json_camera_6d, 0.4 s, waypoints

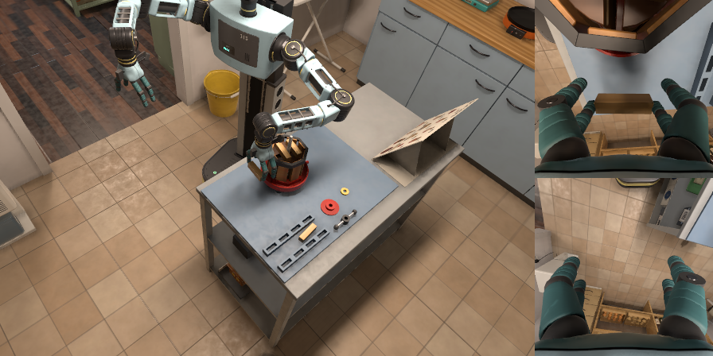R -471 -303 1355, -9 59 80, 83 49 -27, 112, tips 19 -66 131, 19 66 131, -19 66 131, -19 -66 131. L -26 -41 1424, -9 60 79, 58 68 -45, 97, tips 19 57 131, 19 -56 131, -19 -47 133, -19 48 133. Base. Camera 1285, 9 -60 -80
{"right": {"position": [-0.471, -0.303, 1.355], "rotation": [0.546, -0.642, 0.539, 0.833, 0.485, -0.265], "gripper": 0.112, "thumb": [0.019, -0.066, 0.131], "index": [0.019, 0.066, 0.131], "middle": [-0.019, 0.066, 0.131], "ring": [-0.019, -0.066, 0.131]}, "left": {"position": [-0.026, -0.041, 1.424], "rotation": [0.810, -0.421, 0.408, 0.580, 0.678, -0.451], "gripper": 0.097, "thumb": [0.019, 0.057, 0.131], "index": [0.019, -0.056, 0.131], "middle": [-0.019, -0.047, 0.133], "ring": [-0.019, 0.048, 0.133]}, "base": [0.000, 0.000, 0.000]}

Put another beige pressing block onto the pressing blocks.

{"right": {"position": [-0.472, -0.303, 1.355], "rotation": [0.546, -0.641, 0.539, 0.833, 0.485, -0.266], "gripper": 0.112, "thumb": [0.019, -0.066, 0.131], "index": [0.019, 0.066, 0.131], "middle": [-0.019, 0.066, 0.131], "ring": [-0.019, -0.066, 0.131]}, "left": {"position": [-0.048, -0.127, 1.426], "rotation": [0.989, 0.151, -0.004, -0.123, 0.790, -0.600], "gripper": 0.097, "thumb": [0.019, 0.056, 0.132], "index": [0.019, -0.057, 0.131], "middle": [-0.019, -0.030, 0.133], "ring": [-0.019, 0.030, 0.132]}, "base": [0.000, 0.000, 0.000]}
